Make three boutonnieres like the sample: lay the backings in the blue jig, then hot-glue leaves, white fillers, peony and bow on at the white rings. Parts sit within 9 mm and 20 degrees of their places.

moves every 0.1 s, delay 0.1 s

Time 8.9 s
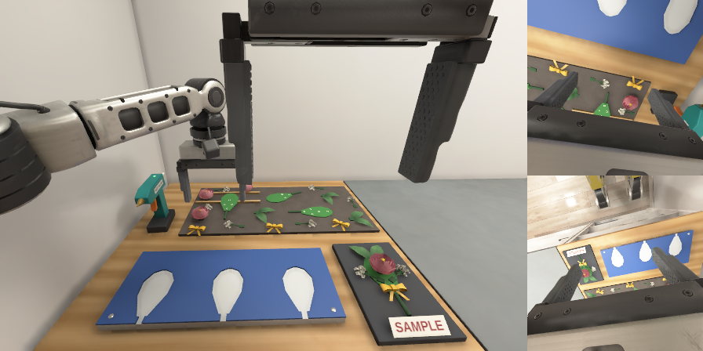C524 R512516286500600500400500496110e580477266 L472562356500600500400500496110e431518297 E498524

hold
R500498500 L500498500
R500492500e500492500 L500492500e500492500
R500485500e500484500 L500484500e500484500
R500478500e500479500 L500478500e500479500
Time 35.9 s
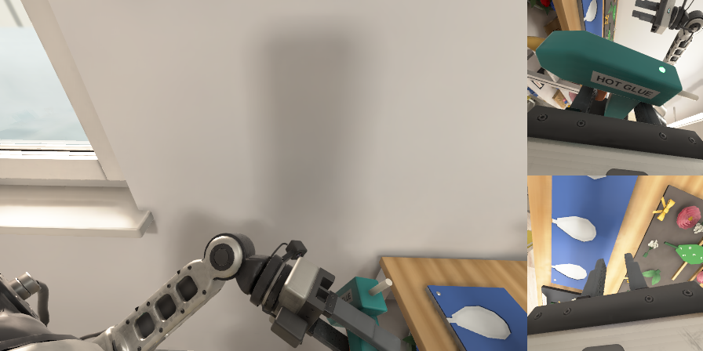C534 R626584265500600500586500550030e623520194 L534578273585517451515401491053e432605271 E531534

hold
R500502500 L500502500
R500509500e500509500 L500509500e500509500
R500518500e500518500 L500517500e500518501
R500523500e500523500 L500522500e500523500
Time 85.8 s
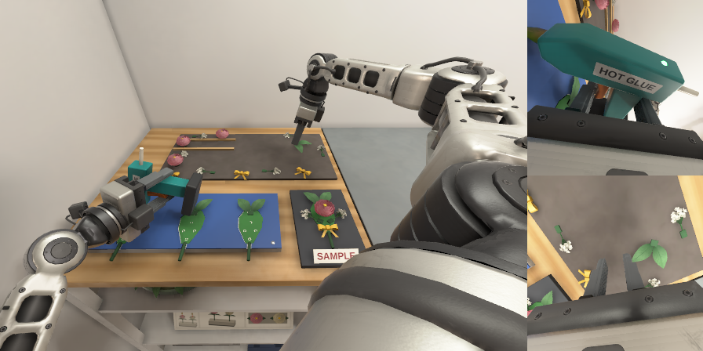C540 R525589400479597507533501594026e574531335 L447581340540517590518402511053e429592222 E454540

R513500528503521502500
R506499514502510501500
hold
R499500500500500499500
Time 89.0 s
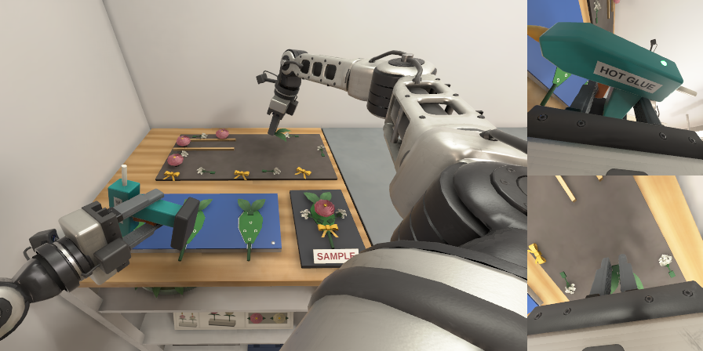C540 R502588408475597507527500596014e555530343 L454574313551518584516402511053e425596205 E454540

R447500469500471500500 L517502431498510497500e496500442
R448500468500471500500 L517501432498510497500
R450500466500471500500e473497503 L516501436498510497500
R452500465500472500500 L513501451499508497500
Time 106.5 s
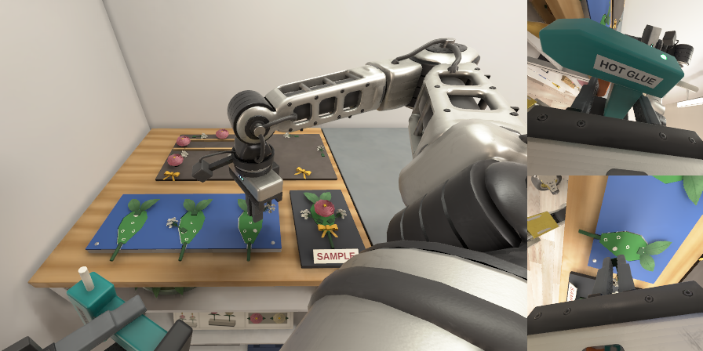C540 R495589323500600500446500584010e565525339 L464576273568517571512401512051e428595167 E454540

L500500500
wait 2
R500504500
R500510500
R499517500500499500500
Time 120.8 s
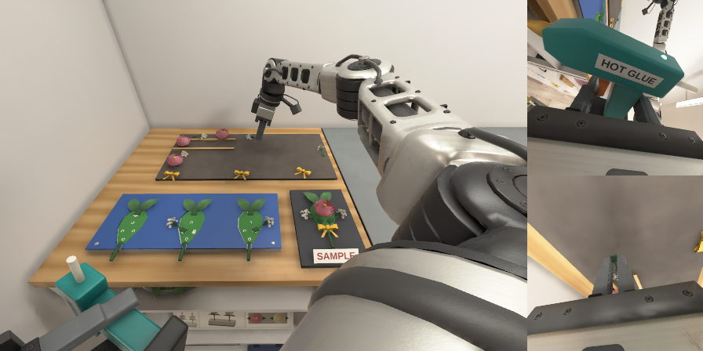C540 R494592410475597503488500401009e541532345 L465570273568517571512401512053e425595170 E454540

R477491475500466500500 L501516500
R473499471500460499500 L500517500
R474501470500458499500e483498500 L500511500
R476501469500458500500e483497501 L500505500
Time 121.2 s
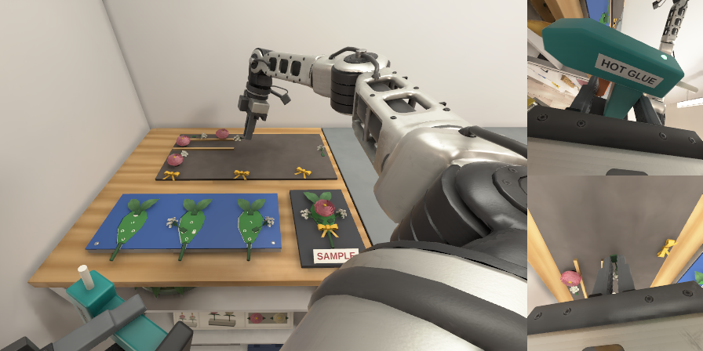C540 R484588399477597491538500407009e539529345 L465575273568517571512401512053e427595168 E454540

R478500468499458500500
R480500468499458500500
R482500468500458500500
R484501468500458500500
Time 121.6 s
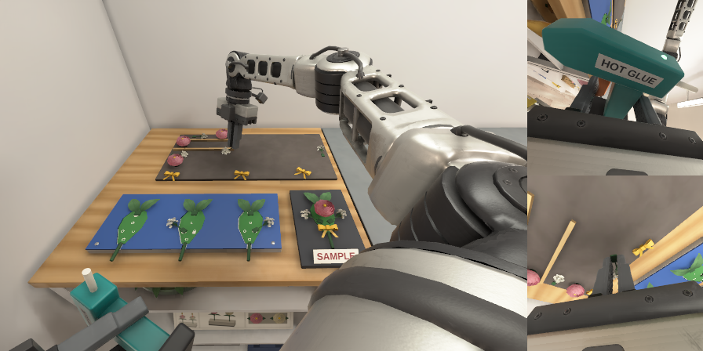C540 R474589384488597477588500453009e531529345 L465576273568517571512401512052e428595167 E454540

R485500468500458500500
R486500468500458500500
R487500468500458500500
R489500467500458500500
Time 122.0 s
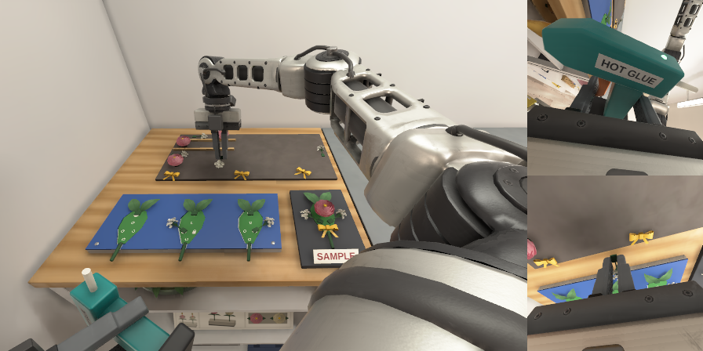C540 R469589372502597475600500506009e527528344 L465576273568517571512401512052e428595167 E454540

R490500467500458500500
R492500467499459500500
R493500467499459500500e493492498
R494500467500458500500e493491498
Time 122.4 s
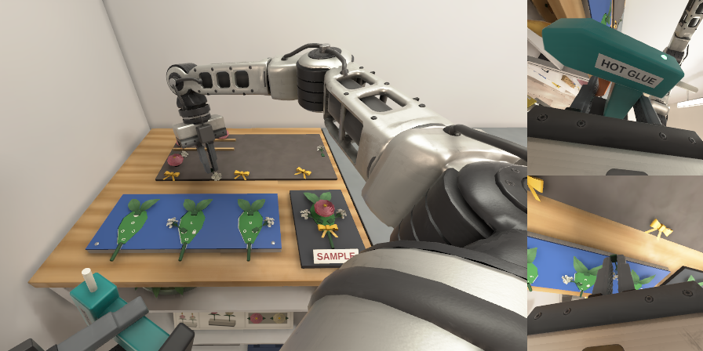C540 R465589358516597480578500563009e524527344 L465576273568517571512401512052e428595167 E454540

R494500466500458500500e494494498
R496500466500459500500
R497500466500459500500
R498500466500458499500
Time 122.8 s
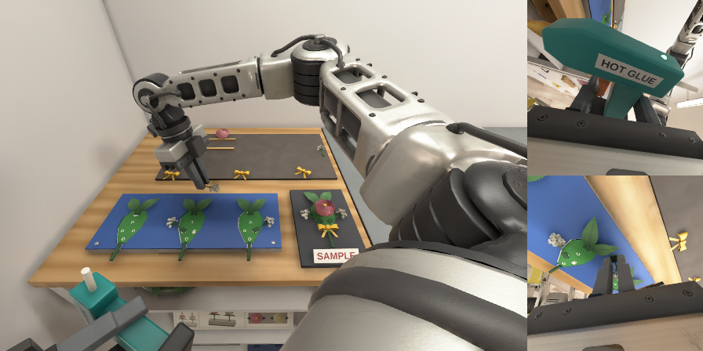C540 R463588342525597496519499598009e521524343 L465576273568517571512401512053e428595167 E454540

R498500465499458499500
R499500465499460500500
R500500467500462500500
R501500474500471500500
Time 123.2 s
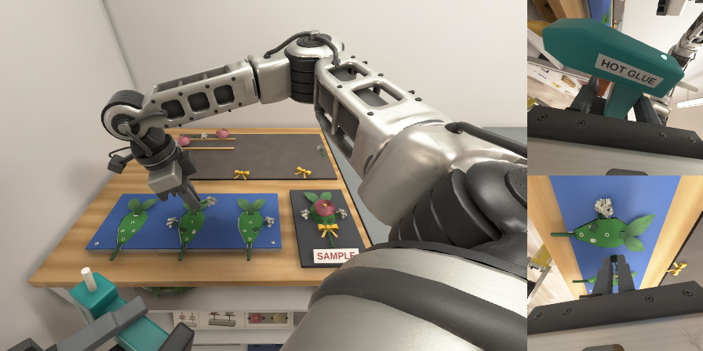C540 R463588329525597509466500594009e518523342 L465576273568517571512401512053e428595167 E454540

R501500483499482500500
R500500492499491500500
hold
hold
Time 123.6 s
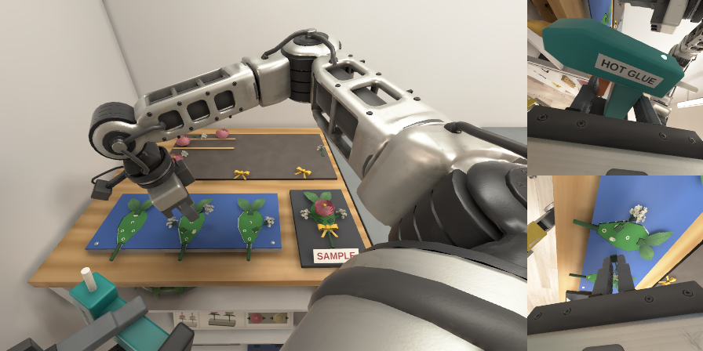C540 R463588323522597515444500583009e517522342 L465576273568517571512401512053e428595167 E454540

hold
R500505500500501500500
R500511500
R499517501500501500500
R499521501
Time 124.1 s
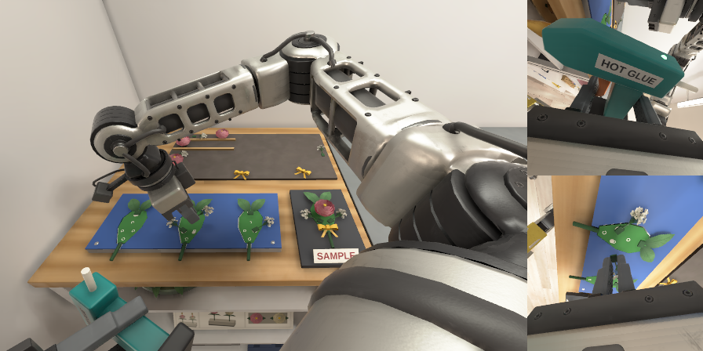C540 R463591323522597514445500583009e517523342 L465576273568517571512401512053e428595167 E454540

R499520500
R500517500e498505500
R500511500
R500507500
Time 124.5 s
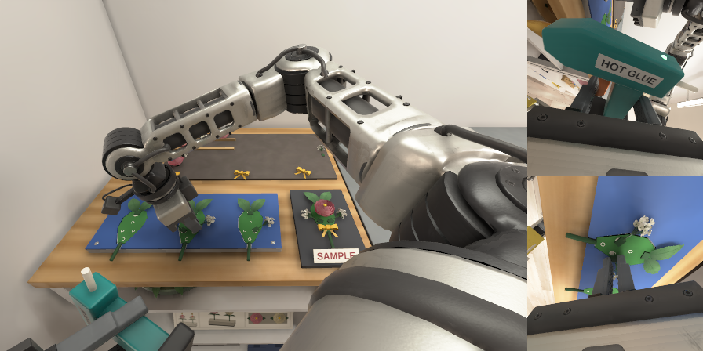C540 R463600323522597514445500584009e515527342 L465576273568517571512401512053e428595167 E454540

R500504500
R500502500500500500508
hold
hold
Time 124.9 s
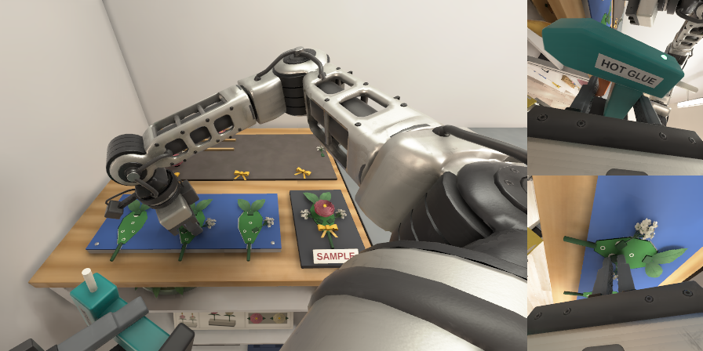C540 R463600323522597514445500584014e515528342 L465576273568517571512401512053e428595167 E454540

hold
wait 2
R501490500
R502479501500501500500 L501499501
R507471506500505501500 L506499505500502500500
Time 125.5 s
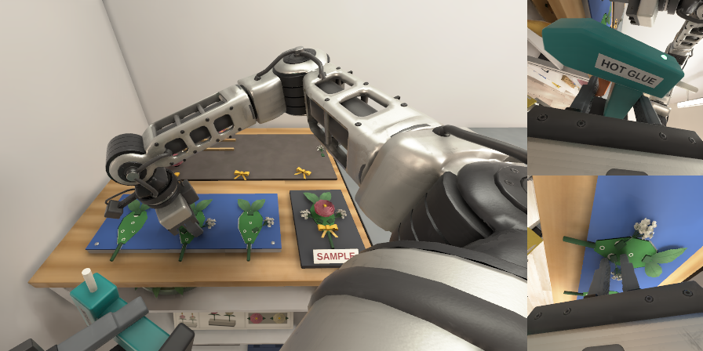C540 R463599323522597514445500584017e515527341 L465576273568517571512401512053e428595167 E454540

R515473512499511501500 L514499511501504501500
R528483523499519502500 L527499522502507502500
R539494533499527503504 L537498531502511502500
R546500539499532504500 L543497537502513501500e509511563
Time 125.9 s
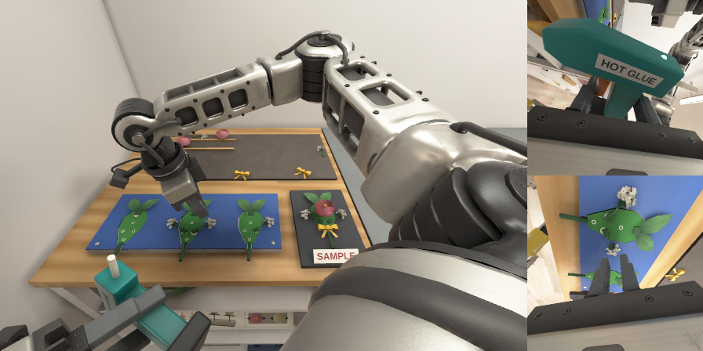C540 R469589328522597510459500591017e525523344 L471576278572517567514401510053e428598176 E454540

R547501540499533504500 L546498538502513502500e513507564
R547501540500533504500 L547498538503513502500e515500562
R546500541500533504500 L546498537503514502500e516494560
R546501541501533504500 L544499536503514502500
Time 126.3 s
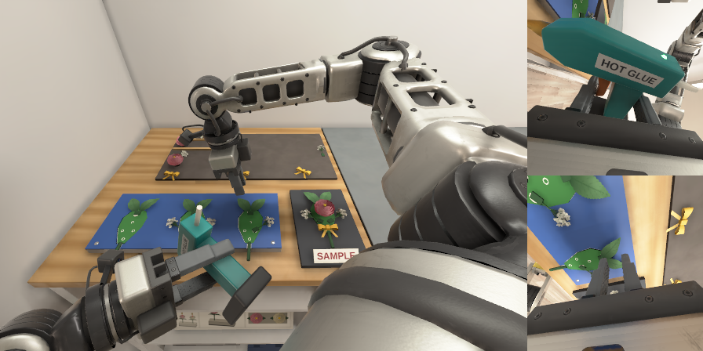C540 R489589345518598499506500600021e550525344 L490575294583517553518402504052e432600202 E454540

R546501541501533503500 L541501534503512502500
R546500542502533503500 L532508527502509501500
R546500542503534503500 L521516517501506501500
R547501542503534503500 L509516508501503500500
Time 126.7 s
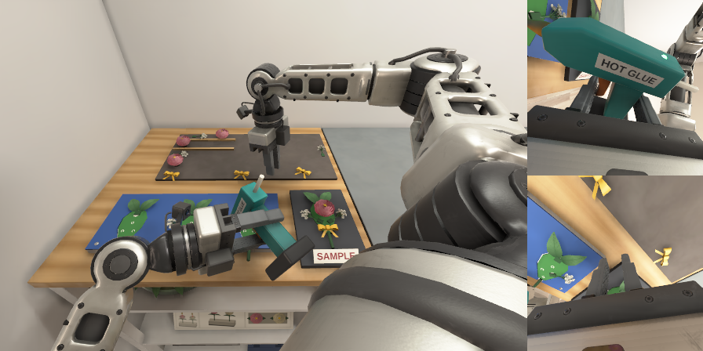C540 R508589363510599493553501585021e568528338 L506576308591518538521402497053e439595223 E454540

R547500542503533502500 L502510503
R546500542504533502500 L499505500
R546500542504533502500
R546500542504532501500
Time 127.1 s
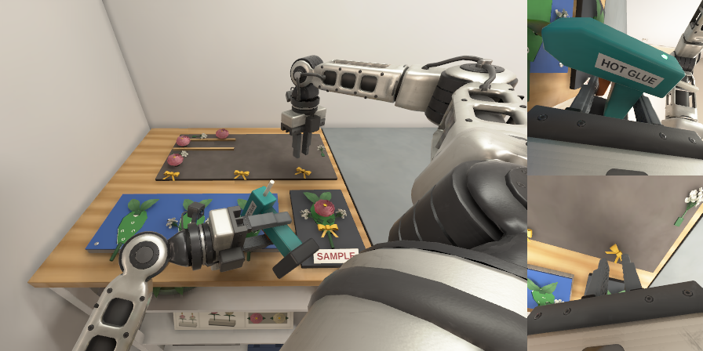C540 R528589381503600494587501549021e577531333 L509581310592517535521402495052e442595224 E454540

R542500540504530500500
R532500530504523500500
R520500519503514500500e495497502
R509500509501507499500e496497502
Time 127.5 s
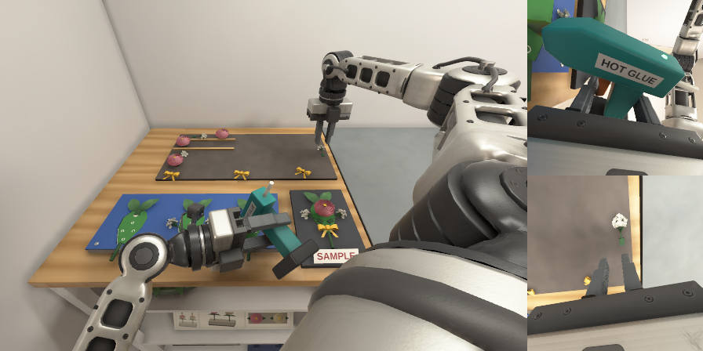C540 R546589398499600499600501505021e577531333 L509581310592518536521402495052e442595224 E454540

Re497498501
hold
R499499500501499500500
hold
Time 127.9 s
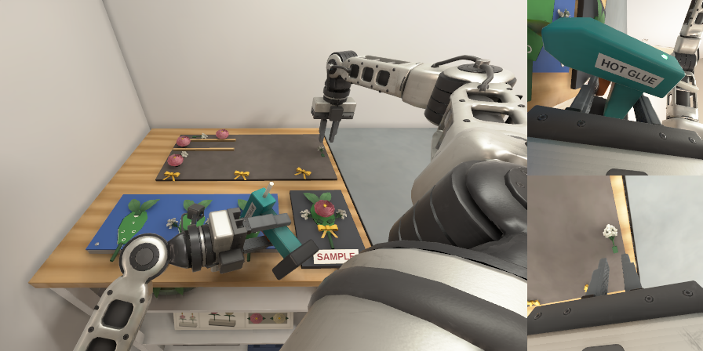C540 R548590400500600500600500501021e576530334 L509582310592518536520402495052e442596224 E454540

R500500500
R500501500 L500499500500500500490
R500506500
R500511499
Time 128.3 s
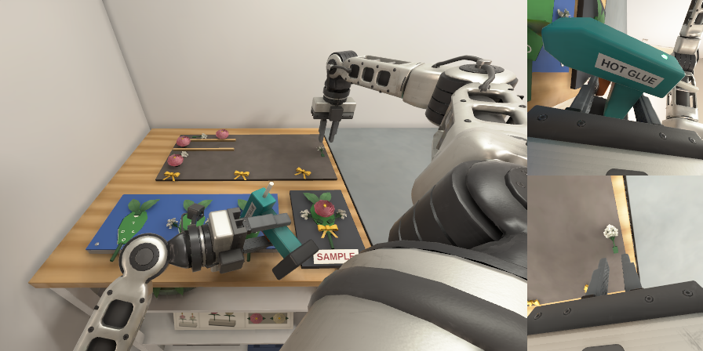C540 R547590400500600500600500502021e577531334 L509582310592518536521402495046e442596224 E454540

R500519499
R500524499499500501500 L500500500500500500496
R501523500
R500519500
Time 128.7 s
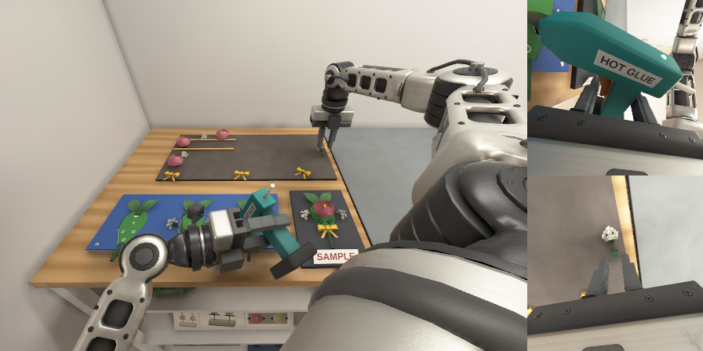C540 R548597399500600500600500502021e576532334 L509582310592518536521402495046e442596224 E454540

R500513500
R499508500 L500499500
hold
R500501500
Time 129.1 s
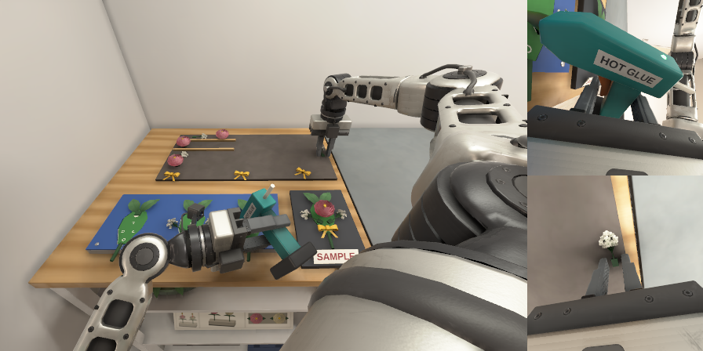C540 R548603399499600499600501502021e575533335 L509582310592518536521402495046e442596224 E454540

R500500500500500500487 L500500500500500500510
L500500500500500500506
hold
hold
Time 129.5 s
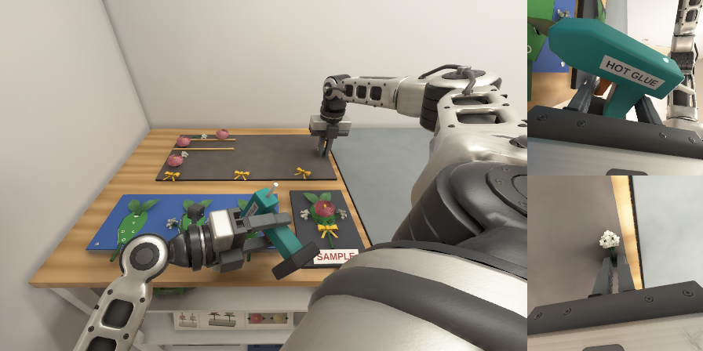C540 R548604400499600499600501502009e575533335 L509582310592518536521402495053e442596224 E454540

hold
hold
R500489499 L500489500
R499476499500499500500 L498480500
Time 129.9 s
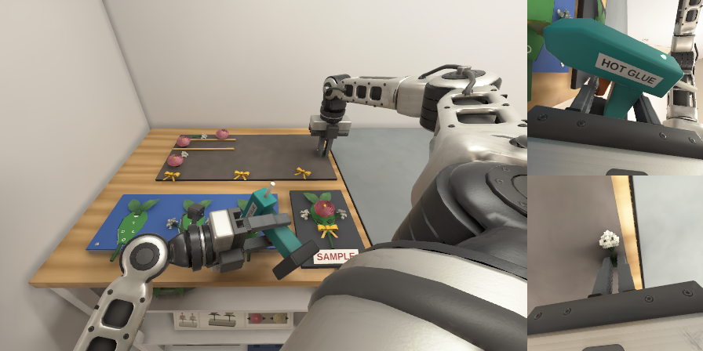C540 R547603399500600499600500502010e575533334 L509582310592518536521402496052e442595225 E454540

R492466496501497500500 L489480498500498500500
R481465491500494500500 L477487496499495499500
R465476481500489500500 L460494490498492498500
R453490473500485500500 L447498484498489498500
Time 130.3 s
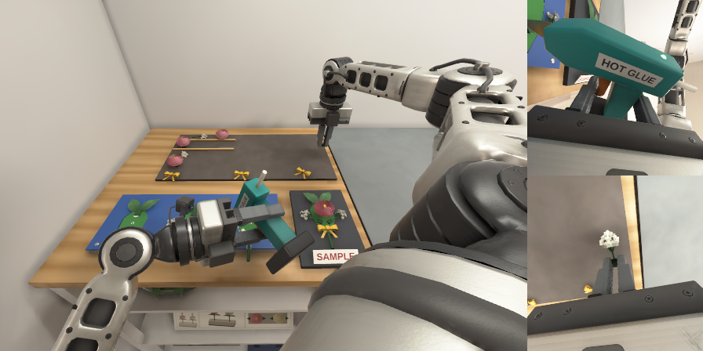C540 R544591397499600500600501507010e577531333 L504575309591518539521402497052e438595224 E454540

R449498467500483499500 L444501477498488498500
R450500464500483500500e494496504 L447501471498487498500e483510451
R454500461499483500500 L453502464497487498500
R456499459499482501500 L459502458497487498500
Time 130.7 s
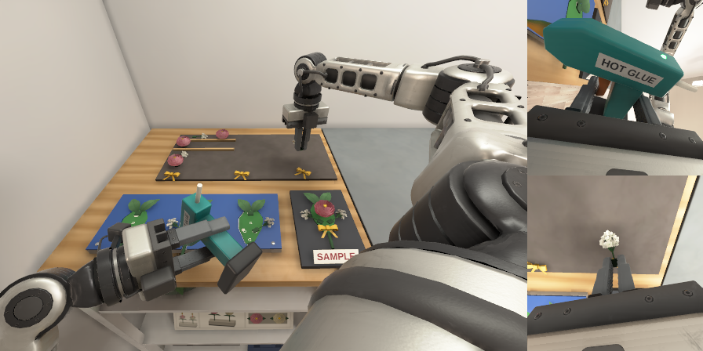C540 R524589384500600500595500530010e576530334 L482574300583517553518402503052e430598206 E454540

R459500456500482501500 L467501452497487498500
R463500454500482501500 L474502450497488498500
R466500452500482500500 L483501459498491498500
R469500450499482500500e488496506 L490501472499494499500
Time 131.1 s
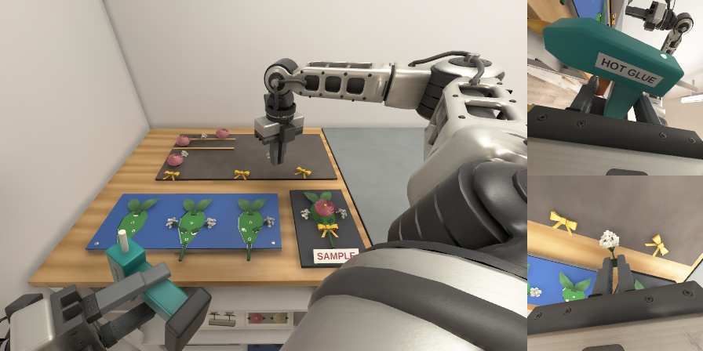C540 R504588363500600500582500557010e571529337 L466575278571518568513402512052e427596173 E454540

R472500447499482500500e485494507 L496500487
R475500444499483500500e484494507 L500500496e504500494
R479500443500483500500e483495507 Le503503500
R483500445500484500500e480495507 L500500500
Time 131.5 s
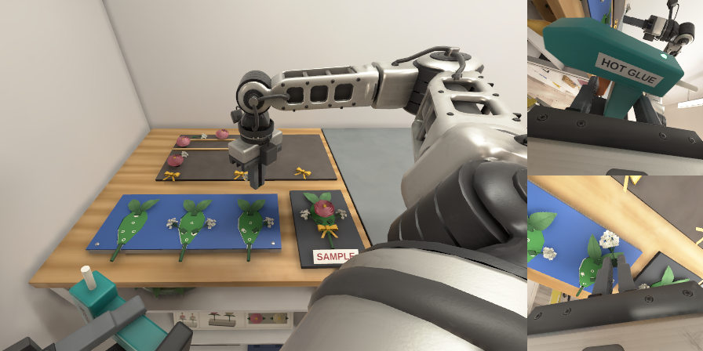C540 R494588343500600500567500574010e566527339 L464576273568518571512402513053e428595168 E454540

R488500456499488501500
R493500470499492500500
R497499486499496500500
R499500496
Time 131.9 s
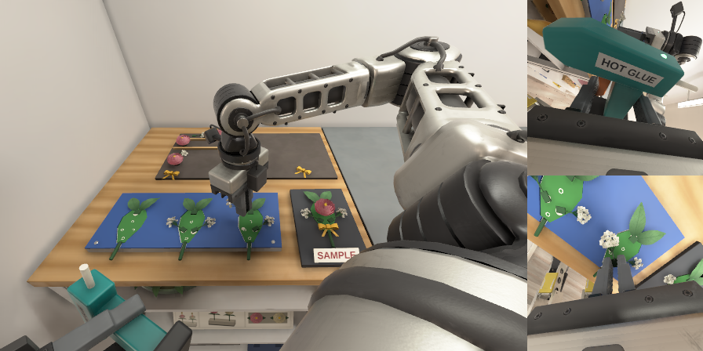C540 R489587324500600500552500585010e559524341 L464575273568518571512402513053e428595168 E454540

hold
hold
R500505500
R499511500
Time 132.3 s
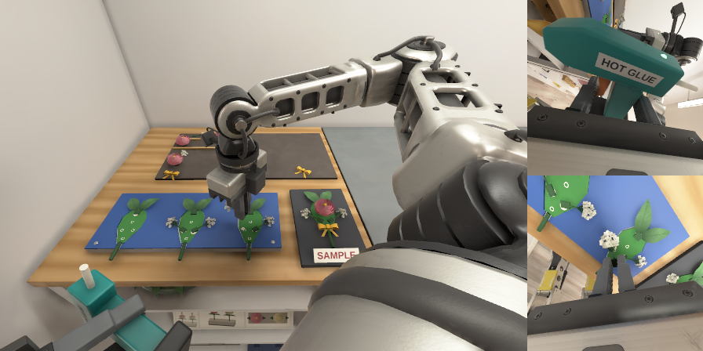C540 R489588323500600499551501586010e558525342 L464575273568518571512402513053e428595168 E454540

R499518500
R499522501501500500500
R499522500
R500518500
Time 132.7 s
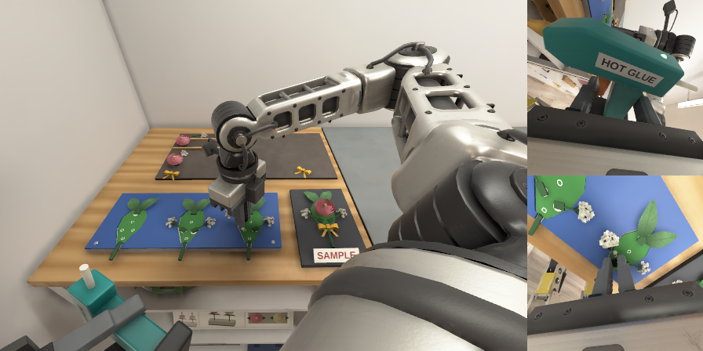C540 R488594323500600500551500586010e557527342 L464575273568518571512402513053e428595168 E454540

R500513500
R500508500
hold
R500501500500500500507
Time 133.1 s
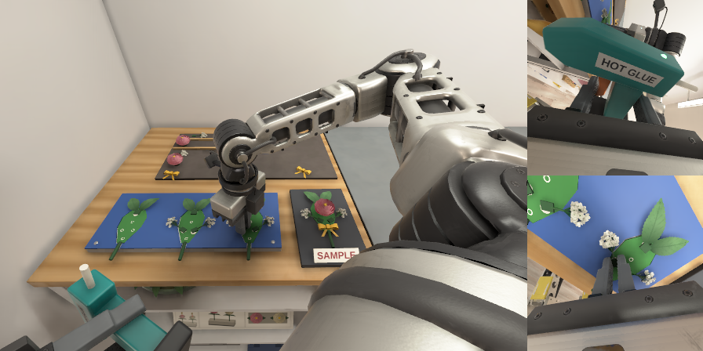C540 R488600323500600500551500586010e556529343 L464575273568518571512402513053e428595168 E454540

hold
hold
hold
R500490500
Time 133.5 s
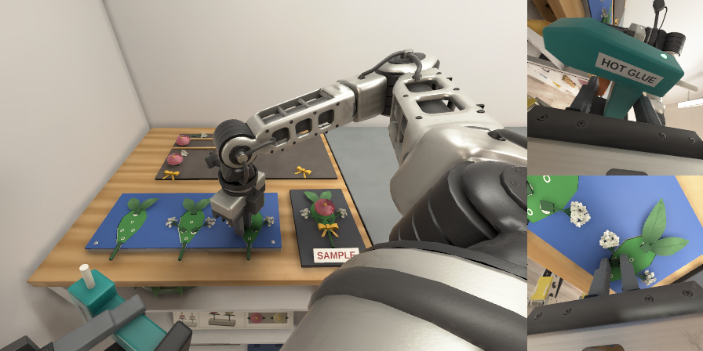C540 R488600323500600500551500586017e556529343 L464575273568518571512402513053e428595168 E454540

R501477501500499501500
R501468509500494501500
R503467517501489501500
R503478521501487502500
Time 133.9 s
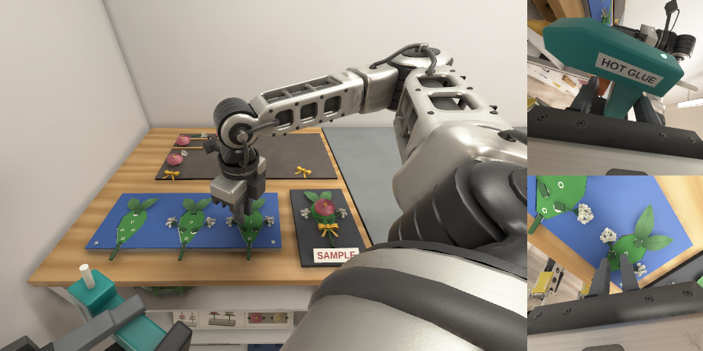C540 R489590326499600500546500589017e558527342 L464575273568518571512402513053e428595168 E454540

R503492520501487502500
R502499513501492501500
Re502496499
hold
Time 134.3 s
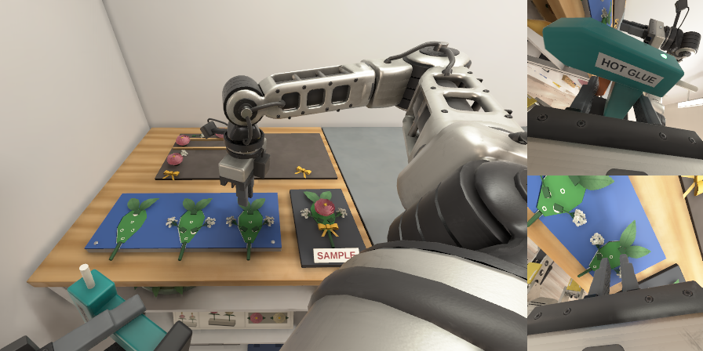C540 R490587332497600501533500595017e563526340 L464575273568518571512402513053e428595168 E454540

hold
B500500501
B500500510
B500500526
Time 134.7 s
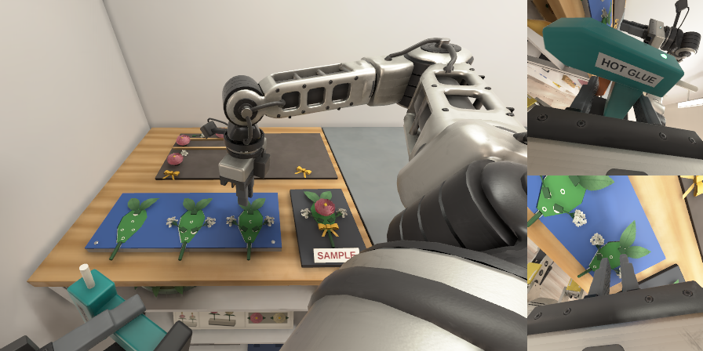C540 R490586332497600501533500594017e563525340 L464575273568518571512402513053e428595169 E454540

R499500500 B500500544
B500500557
R499500500 B500500563
B500500562
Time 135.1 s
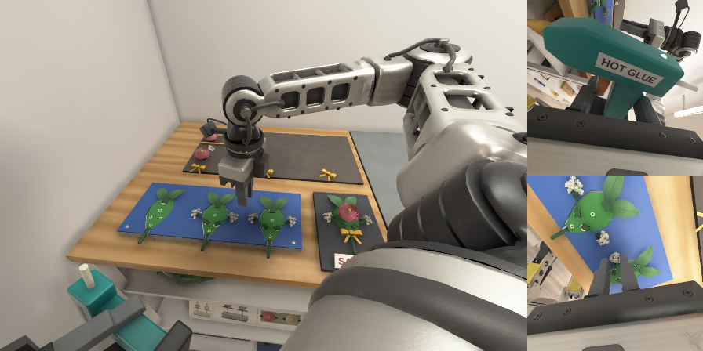C540 R489586332497600501533500594017e566525339 L464575273568518571512402513053e427595170 E454540

B500500555
B500500541
B500500523
R501500500
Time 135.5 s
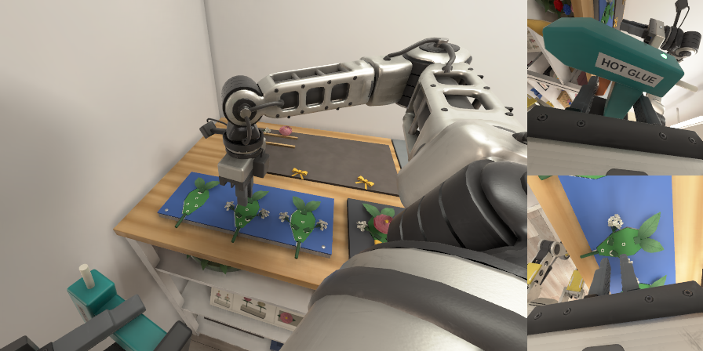C540 R489586332497600501533500594017e564525340 L465575273568518571512402513053e428595169 E454540

R502500500
R501500500
hold
hold
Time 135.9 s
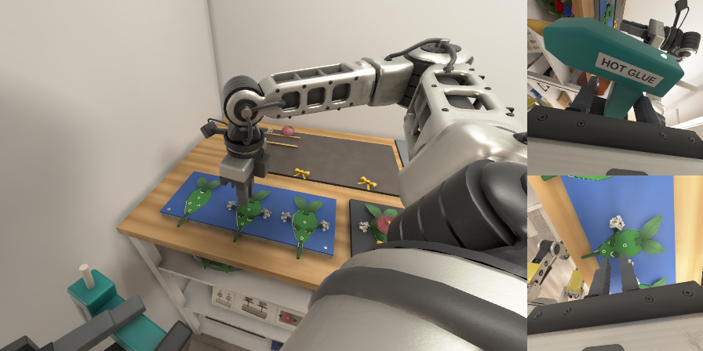C540 R490586332497600501533500594017e563525340 L465575273568518571512402513053e428595168 E454540

R497500510501505502500 L502499509
R493500522502511505500 L504499521501500500500
R487501542504519508500 L507498539503499500500
R483501559507526511500 L510498554504498501500
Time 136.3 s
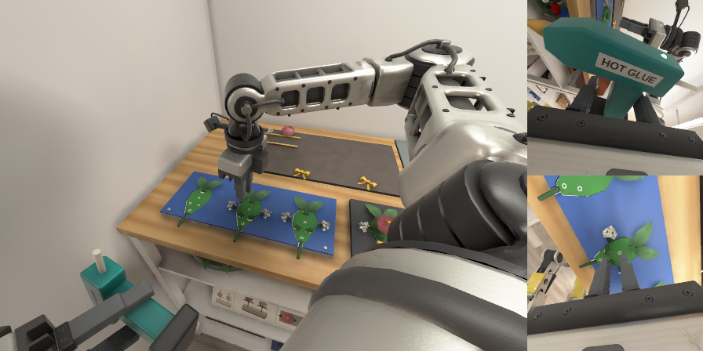C540 R487587339492600504543500590017e563525340 L466575279568517571512401512052e428597173 E454540

R485501572509530512500 L512497562504498501500
R490500578510532512517 L513497564504499501500e512503562
R497500582512532510500 L513497564504499501500e515499560
R503500584514532509500e488498504 L512497564504498501500
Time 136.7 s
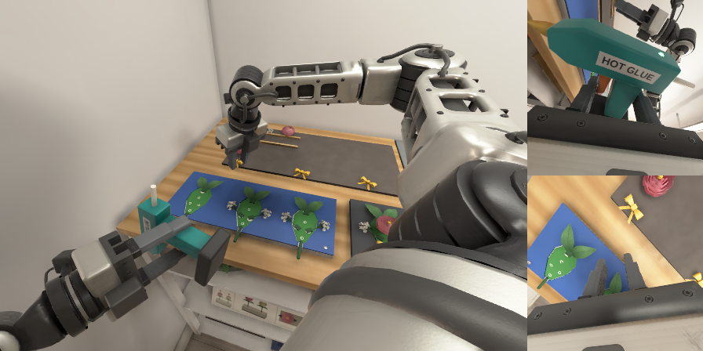C540 R482587373482595526581500558034e561527341 L471573309567513573514401505053e432600204 E454540

R510500584515532507500 L512497564504498501500
R516498584515532506500 L511499561505498501500
R524499581516532504500 L509507549
R530499577516532502500 L506516534502499500500
